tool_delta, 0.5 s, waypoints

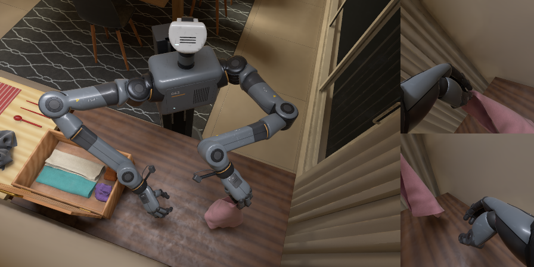R -55 1067 210, 61 78 11, 18 0 -98, 34, tips 16 22 123, 26 72 124, 6 72 124, -15 72 121. L 199 890 184, 21 96 -20, -69 29 66, 0, tips 17 -43 121, 25 -60 125, 6 -59 124, -13 -53 121. Base. Camera 2074, 7 89 45, 100 -8 0

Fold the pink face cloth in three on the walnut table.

R506496506501491499499t500500500i500500500m500500500r500500500 L504503506494494476500t503478489i498519492m500509496r500500500 B500500500
